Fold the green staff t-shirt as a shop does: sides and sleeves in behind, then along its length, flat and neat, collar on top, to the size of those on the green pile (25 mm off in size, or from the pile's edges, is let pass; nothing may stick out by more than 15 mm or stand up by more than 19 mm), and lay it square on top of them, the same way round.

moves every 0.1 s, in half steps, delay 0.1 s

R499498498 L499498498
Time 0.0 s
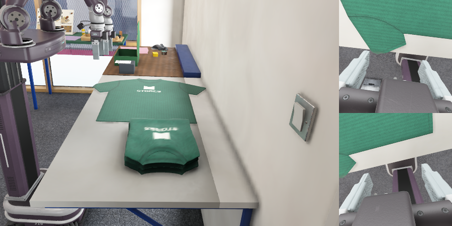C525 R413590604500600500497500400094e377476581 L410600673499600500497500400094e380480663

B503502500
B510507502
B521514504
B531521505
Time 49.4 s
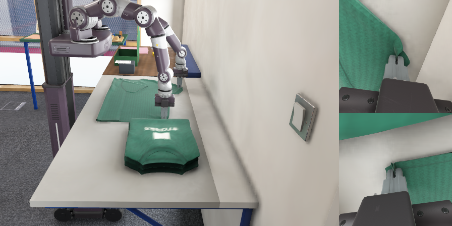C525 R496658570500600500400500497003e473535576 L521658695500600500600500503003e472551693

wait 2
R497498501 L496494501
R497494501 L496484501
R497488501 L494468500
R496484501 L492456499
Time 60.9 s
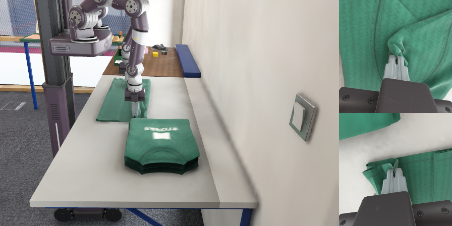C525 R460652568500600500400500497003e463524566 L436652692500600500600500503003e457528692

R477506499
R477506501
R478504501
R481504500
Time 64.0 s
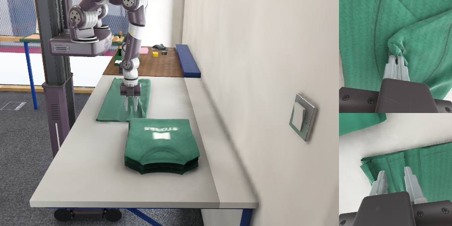C525 R456645568500600500400500497034e461518566 L436652692500600500600500503003e457528692

R516514503
R518522504
R516526503
R509528503
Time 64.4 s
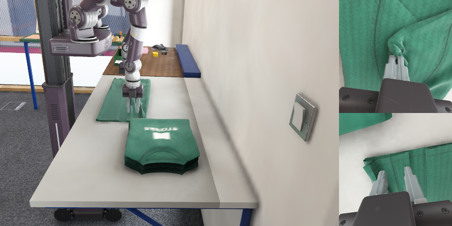C525 R459649569500600500400500496034e463522568 L436652692500600500600500503003e457528692

R504528501
R499526502
R497522501
R497512501
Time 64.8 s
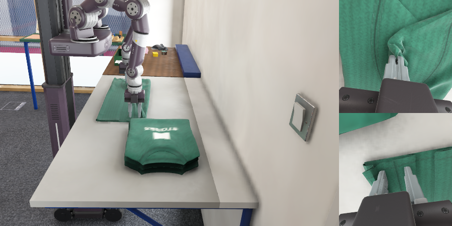C525 R460655569500600500400500497034e464528567 L436652692500600500600500503003e457528692

hold
hold
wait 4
R497500501
hold
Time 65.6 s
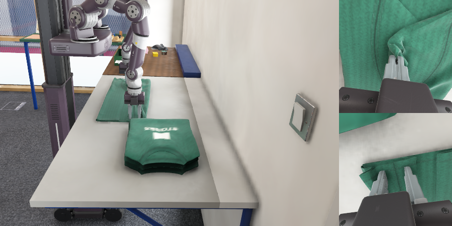C525 R460656569500600500400500497034e464529567 L436652692500600500600500503003e457528692

hold
hold
R500500500
hold
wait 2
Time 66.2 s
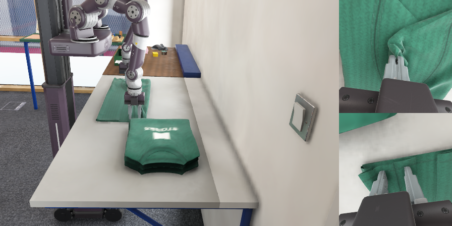C525 R460657569500600500400500497034e464529567 L436652692500600500600500503003e457528692

R497500501
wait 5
R498500499
R498502499
hold
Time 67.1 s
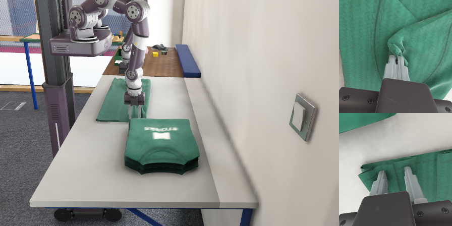C525 R460657569500600500400500497034e464530567 L436652692500600500600500503003e457528692

R499500502
hold
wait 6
R498502499500500500490
R498502499500500500490
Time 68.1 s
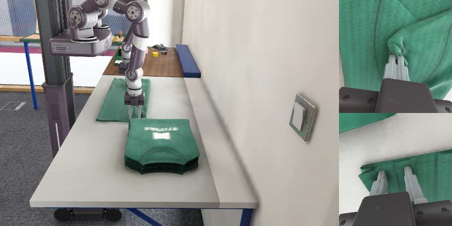C525 R460657569500600500400500497034e464530567 L436652692500600500600500503003e457528692

R497500501500500500490
R497498501500500500490
R499500502500500500490
R500500500500500500493
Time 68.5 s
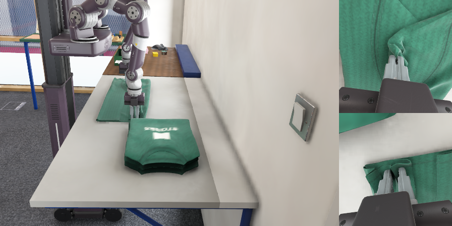C525 R460657569500600500400500497014e465530567 L436652692500600500600500503003e457528692

R498500499500500500493
hold
R497500501500500500495
hold
